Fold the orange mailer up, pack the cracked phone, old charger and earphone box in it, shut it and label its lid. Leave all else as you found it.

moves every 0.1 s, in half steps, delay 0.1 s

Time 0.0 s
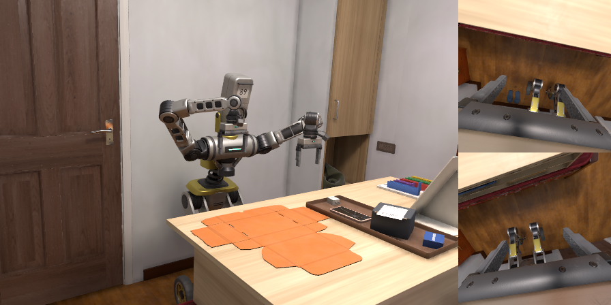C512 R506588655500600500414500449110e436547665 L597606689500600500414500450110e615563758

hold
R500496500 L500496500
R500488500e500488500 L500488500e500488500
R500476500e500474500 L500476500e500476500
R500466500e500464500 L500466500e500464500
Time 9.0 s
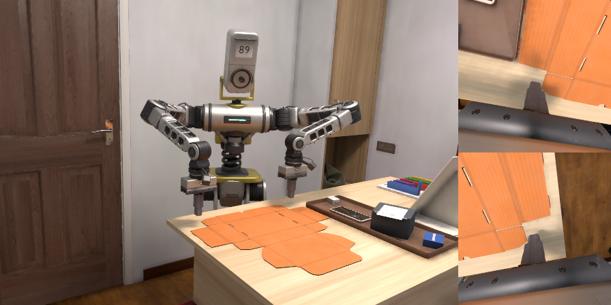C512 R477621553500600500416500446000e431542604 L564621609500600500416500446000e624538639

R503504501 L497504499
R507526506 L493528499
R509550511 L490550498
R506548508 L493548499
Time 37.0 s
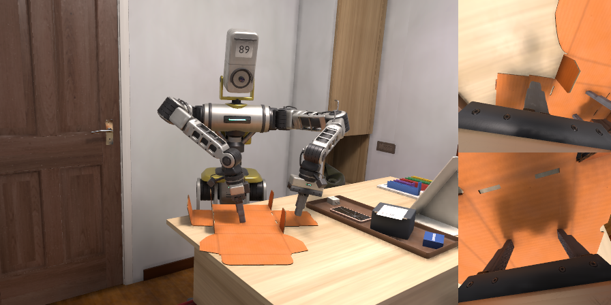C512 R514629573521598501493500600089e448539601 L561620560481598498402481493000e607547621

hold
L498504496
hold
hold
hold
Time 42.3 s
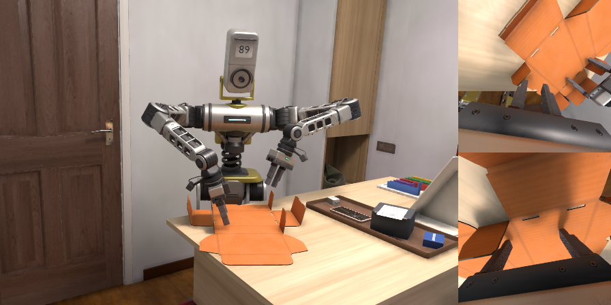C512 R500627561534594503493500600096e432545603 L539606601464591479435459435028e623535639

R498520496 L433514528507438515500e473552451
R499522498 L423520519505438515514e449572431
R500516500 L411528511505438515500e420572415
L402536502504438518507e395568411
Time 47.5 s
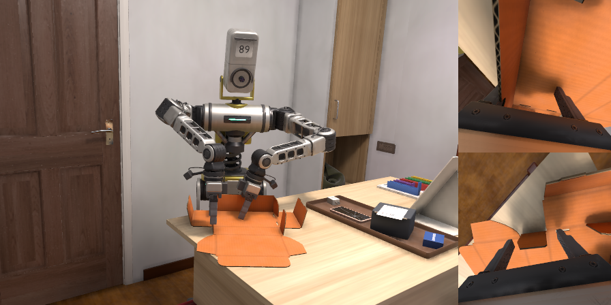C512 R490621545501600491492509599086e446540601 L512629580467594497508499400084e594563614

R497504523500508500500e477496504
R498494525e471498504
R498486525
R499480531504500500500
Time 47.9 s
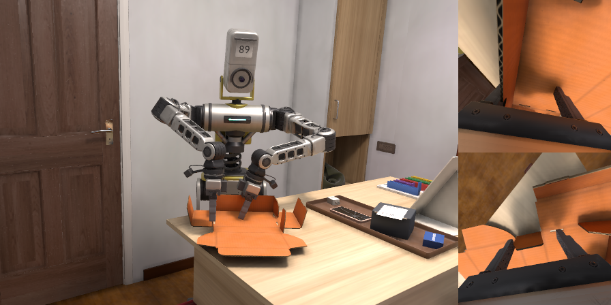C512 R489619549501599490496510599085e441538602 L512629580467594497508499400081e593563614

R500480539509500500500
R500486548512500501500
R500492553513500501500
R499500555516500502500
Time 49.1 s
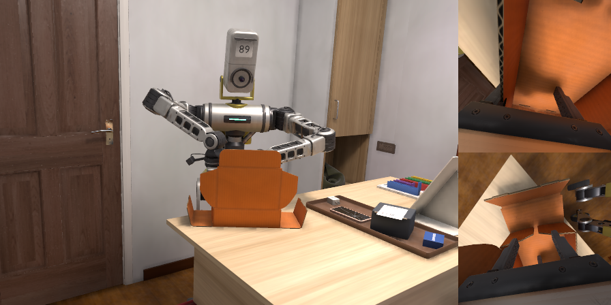C512 R489615569500600500496501600066e433532605 L512629580467594497508499400081e593563614

hold
L512512503510500498508
L523496498509500496518
L546468495508502488500
L557438490503504483500
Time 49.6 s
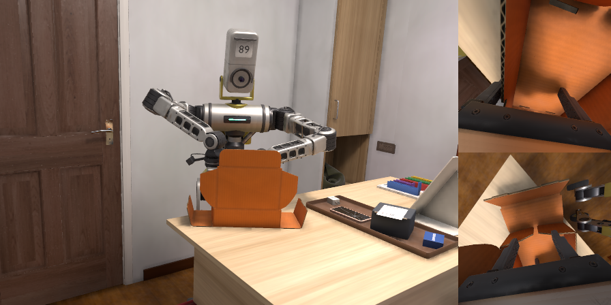C512 R489615570500600500497500600066e433532605 L517626579471596500507502400099e595561615

L566422495500504480500
L572422500499506483500
L575432501496514491500
L574446498492528497506
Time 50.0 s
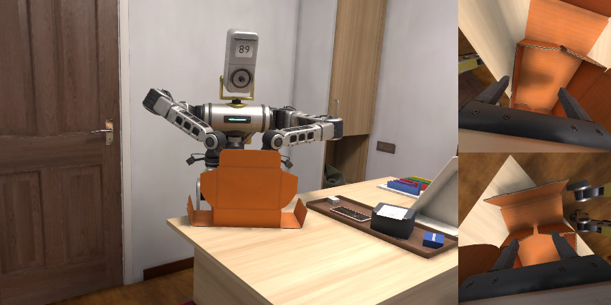C512 R489615570500600500497500600066e433532605 L531611579481598499503499400099e601552617

L567464494487548501500
L560480493484568503503e547496536
L555492491480580505500e542500536
R499524503 L552496488477586508500
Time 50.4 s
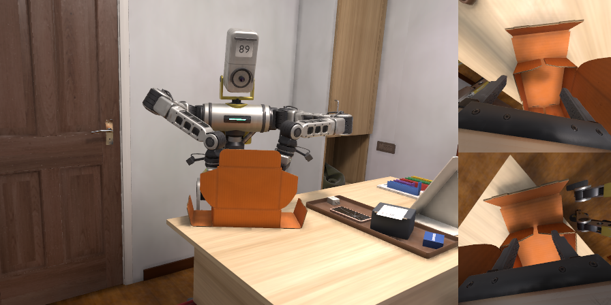C512 R489615570500600501497500600066e433532605 L545603578479598496463488408108e612549624

L548500485477588508500
L543504483476586506500
L538510481476586506500
L533518481478582505500
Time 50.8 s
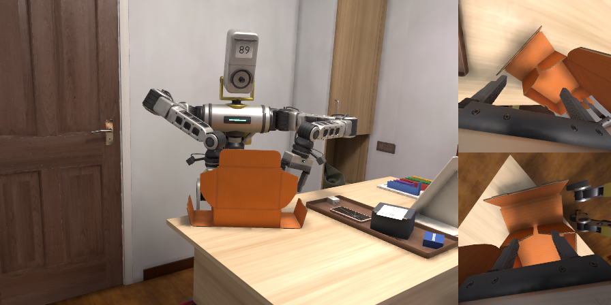C512 R489615570500600500497500600066e433532605 L555603576470595495417472451108e619552631

L519536483484566503500
L503556488488546499500
L487576490494526492500e481522482
L476586495499510483500e470518472
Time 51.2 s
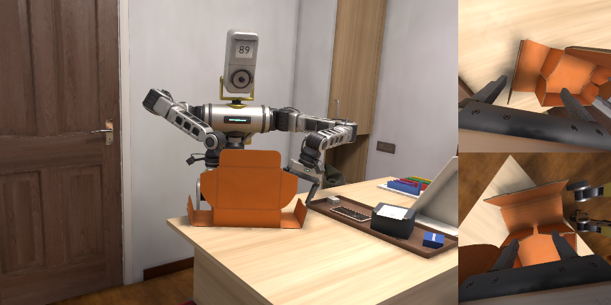C512 R489615570500600501497500600066e433532605 L558612573468595499405468494108e619557631

L477572497500502480500e466514469
L481550497500500480500
L488536497500498476500
L489530496501498473500
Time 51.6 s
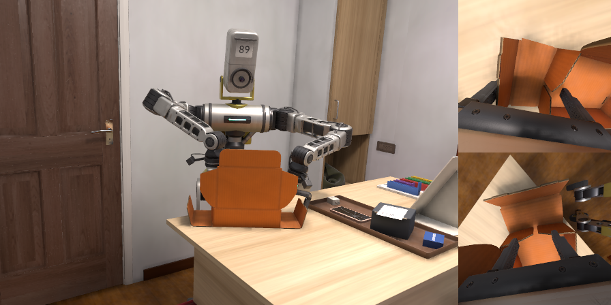C512 R489615570500600500497500600066e433532605 L553626573482598499402482497108e613560626

L485518496501500482500
L479506498
L484490498501500502500
L486476498500500509500
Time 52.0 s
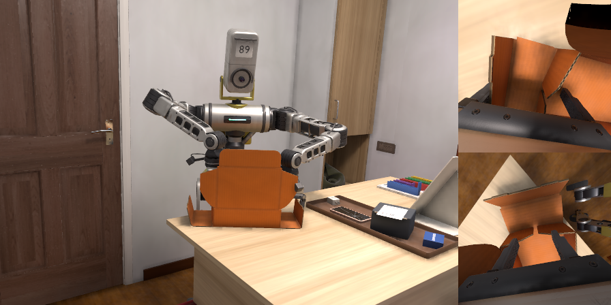C512 R489615570500600501497499600066e433532605 L551628573493600500400493496110e606560621

L483464497498500516500
L481458497499500522500
L477458497500502524500
L479464496499502522500
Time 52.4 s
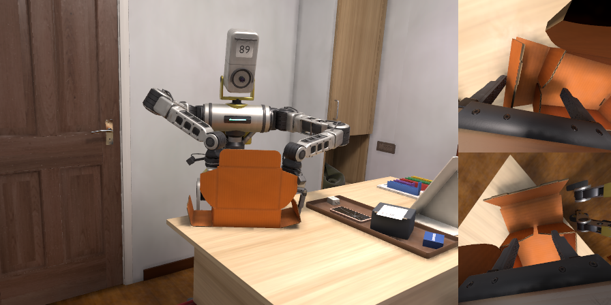C512 R489615570500600500497500600066e433532605 L549620573482598499402482496110e610558623

L504488498499500518500
L528516499498500516500
L528538499
L511544500
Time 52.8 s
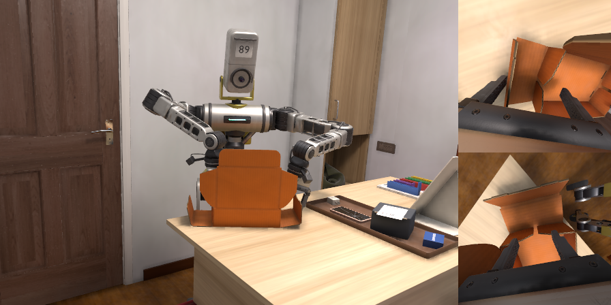C512 R489615570501600501497500600066e433532605 L552620573473596499404473496108e614559626

L499530498
hold
L501502497
hold
L499502498
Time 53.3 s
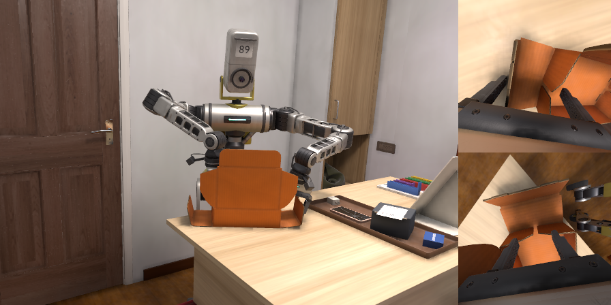C512 R489615570501600501497500600066e433532605 L553625573472596499404472496108e614562627

L490502498501500502500
L483498497501500506500
L487488495499500513500
L494478496499500522500
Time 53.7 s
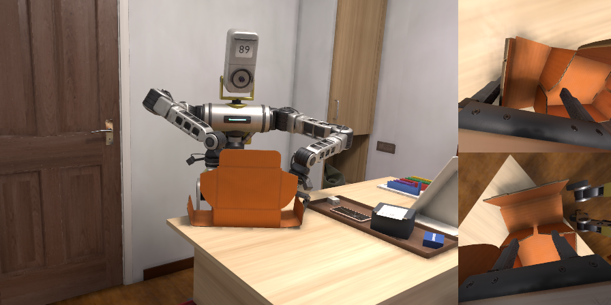C512 R489615570501600501497499600066e433532605 L551625573470595499405469496109e614563627

L492466497500500530500
L486456498499500533500
L477450497499500531500
L468452497498500529500
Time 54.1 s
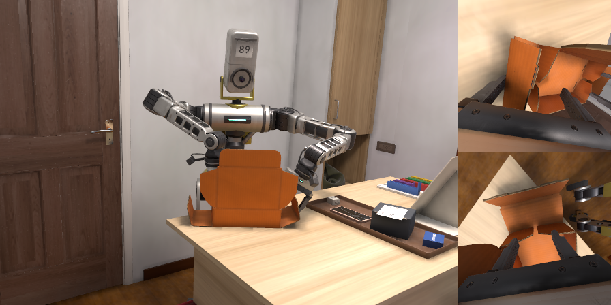C512 R489615570500600500497500600067e433532605 L548615572448585498415448496109e619564632

L463458497499500527500e504500505
L463466497500500524500
L463476495499500518500
L465488496500500509477
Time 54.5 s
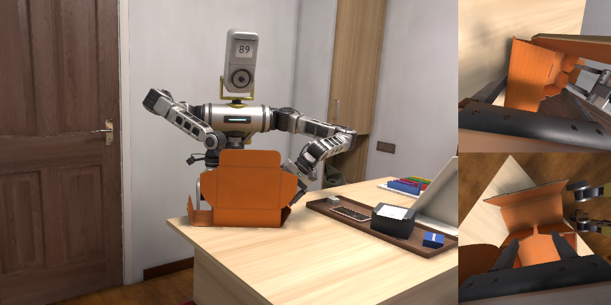C512 R489615570500600501497500600066e433532605 L542608572435576497424435497109e619564633

L481504497
L501516497501500502460
L514524498501500497469
L512526497500500491483
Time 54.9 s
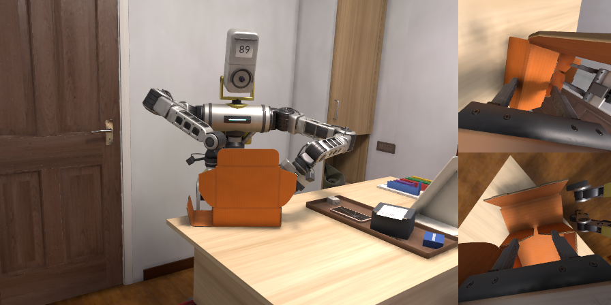C512 R489615569500600500497500600066e433532605 L541609572434575497425434497055e618565632

L505530496493500470500
L499532492487498451494
L498534490480496441500
L498540486472494442494
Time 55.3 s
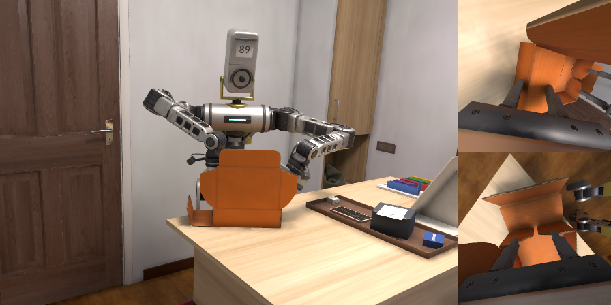C512 R489615569501600501497499600066e433532605 L542615571461591489408461500045e614560627

L503540483467492451500
L503540481465490461492
L507536482464490468500
L507534482465490476488
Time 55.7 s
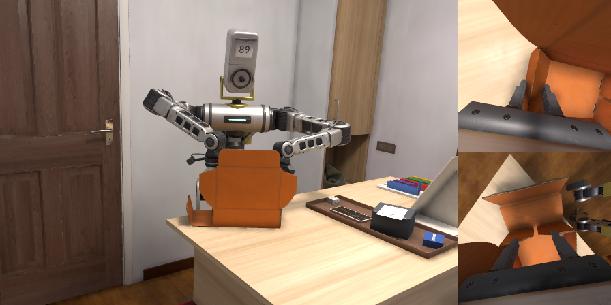C512 R489615569501600501497499600066e433532605 L543621569490594467401489500032e610558623

L512528482468492483500
R497524503 L511528484472496491490
L514524487480496494478e504514505
L512520492488498499500e504508505
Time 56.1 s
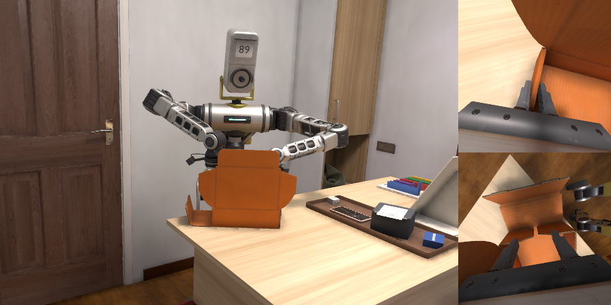C512 R489615569501600501497499600067e433532605 L545624566501584446400499497012e608560622

hold
hold
hold
hold
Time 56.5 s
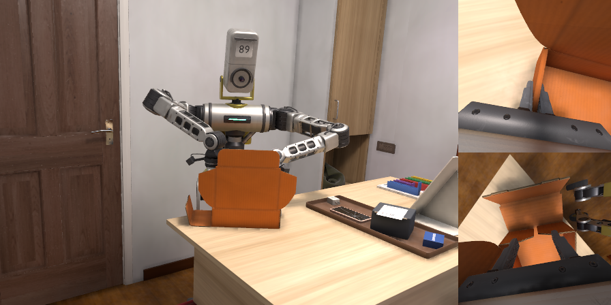C512 R489615569501600501497499600067e433532605 L545624566500582443400499499008e609560623

L507522492493494499507
L509528490488494499500
L509534490490496498507
L508536494
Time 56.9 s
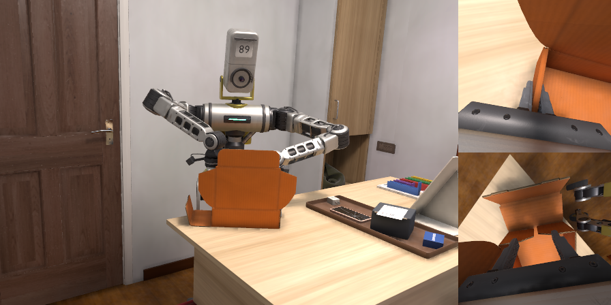C512 R489615569501600501497499600066e433532605 L545626565501578438400499498010e609562623

L508540494
L508544494
L508544494
L508540494499496498517
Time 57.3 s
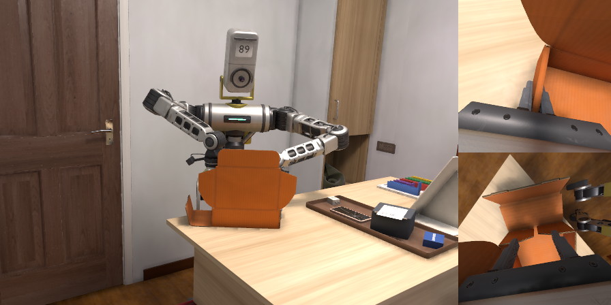C512 R489615569501600501497499600066e433532605 L545627565501579439400499497010e609562623

hold
L510538493496498495500
L516536493496498482500
L521536493496498471500
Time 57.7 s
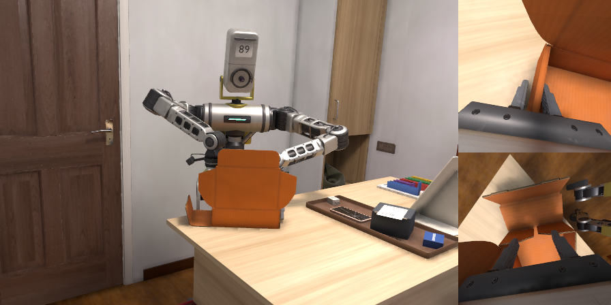C512 R489615569501600501497499600066e433532605 L545627566504580441400504497027e608562622

L518534492494498476500
hold
hold
hold
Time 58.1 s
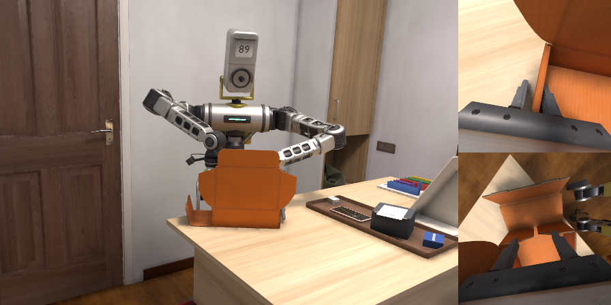C512 R489615569501600501497499600066e433532605 L547627566511580441401512498027e605561620

R499510503503498501500 L501522493494498511500
R499494503503492501505 L496512491494498525473
R498476505498476496500 L499508492493496518500
R494458507492460493507
